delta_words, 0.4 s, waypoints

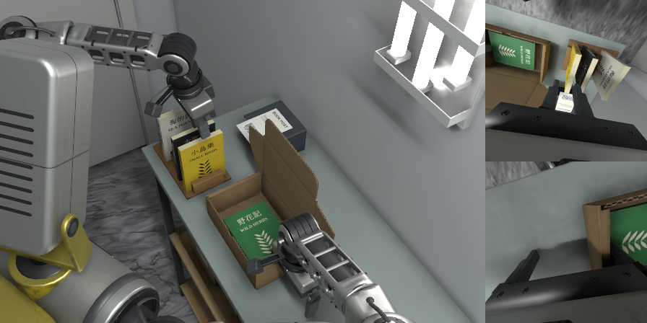R 89 1053 527, 0 100 0, -48 0 87, 110. L -101 865 802, 13 99 6, -51 1 86, 27. Base. Camera 1073, -1 77 63, 100 1 0

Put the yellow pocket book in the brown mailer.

R right 0 tipaway 0 open 1 L left 6 down 16 away 11 tipleft 1 B500500500
